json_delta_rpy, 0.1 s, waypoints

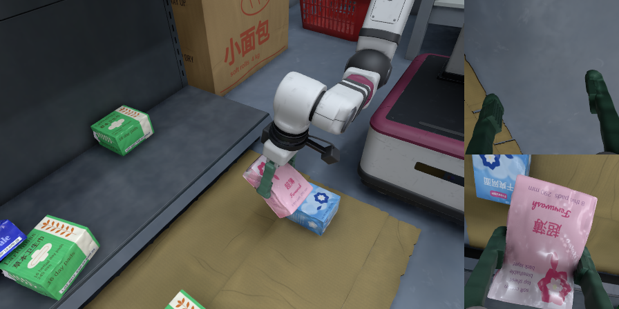R 439 -285 206, 0 -19 -98, 100 -3 0, 76. L 433 198 224, -2 4 -100, 2 100 4, 100. Camera 821 -47 683, -54 -51 -67, -62 78 -9

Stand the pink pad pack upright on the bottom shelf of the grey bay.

{"right": {"position": {"x": -0.8, "y": -50.8, "z": 11.3}, "rotation": {"roll": -9.7, "pitch": -0.4, "yaw": 0.0}, "grip": 0.75}, "left": {"position": {"x": 0.0, "y": 0.1, "z": 0.0}, "rotation": {"roll": -0.7, "pitch": 0.0, "yaw": 0.0}}}
